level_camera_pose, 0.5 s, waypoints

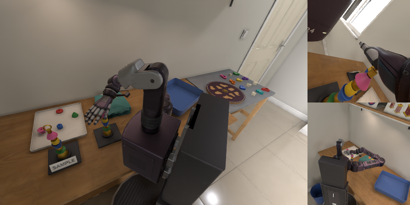R -192 494 441, -13 89 -43, -23 -45 -86, 24, tips 47 87 63, 22 118 85, 3 129 86, -15 121 82, -34 103 72. Base. Camera 656, 6 63 77, 100 -10 0
R452623360487589457477455414024t500500500i500500500m500500500r500500500l500500500 B500500500

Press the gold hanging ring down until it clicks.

R452620360487588455476453415023i500502497 B501500500
